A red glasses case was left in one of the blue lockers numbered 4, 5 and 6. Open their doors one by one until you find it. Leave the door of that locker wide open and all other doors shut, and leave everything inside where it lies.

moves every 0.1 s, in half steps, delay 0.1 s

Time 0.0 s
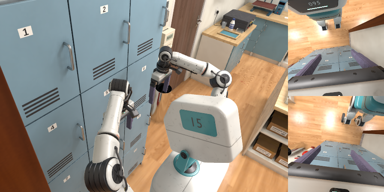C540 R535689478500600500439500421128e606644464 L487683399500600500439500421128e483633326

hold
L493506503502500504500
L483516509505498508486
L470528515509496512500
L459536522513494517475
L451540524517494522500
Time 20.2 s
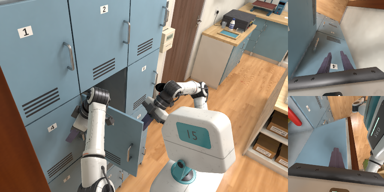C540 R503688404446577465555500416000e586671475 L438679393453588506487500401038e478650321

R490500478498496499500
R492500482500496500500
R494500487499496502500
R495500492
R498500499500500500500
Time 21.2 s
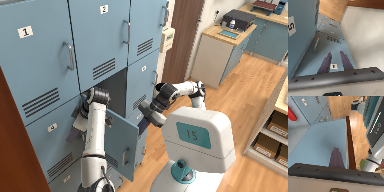C540 R502688400447577463557500418000e584670474 L438679393453588506487500401038e478650321

R536490538502500497500e527514514
R544486547502500497540e534520518
R546486548502500497540
R543488542502500497540
R532490533502500497534
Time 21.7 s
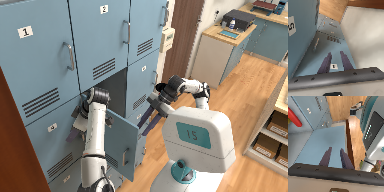C540 R514684412449579465557500418065e593674477 L438679393453588506487500401038e478650321

R520494521
R510498511
hold
hold
hold
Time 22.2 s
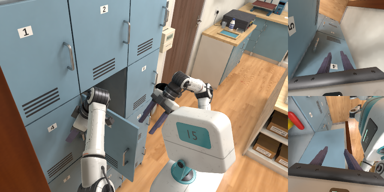C540 R516683414450579465557500418070e596674478 L438679393453588506487500401038e478650321

hold
hold
hold
hold
hold
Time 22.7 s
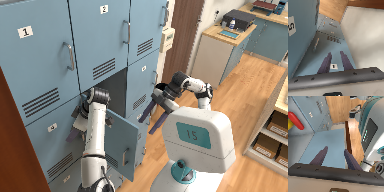C540 R516683414450579465557500418070e595674478 L438679393453588506487500401038e478650321

hold
hold
hold
hold
hold
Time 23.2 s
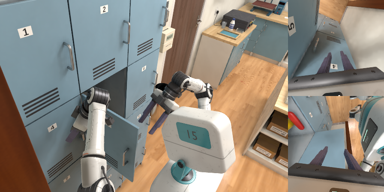C540 R516683414450579465557500418070e595674478 L438679393453588506487500401038e478650321

done
